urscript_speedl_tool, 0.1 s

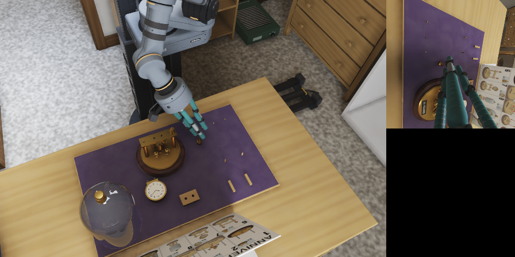R 26 888 566, 49 85 -21, 84 -52 -14, 29. Base. Camera 975, 0 84 54, 100 0 0

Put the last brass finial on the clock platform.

speedl(in_tool([0.003, -0.006, 0.004, 0.25, 0.07, -0.63]), a=5)
rq_move(197)
set_base([0.000, 0.000, 0.00])
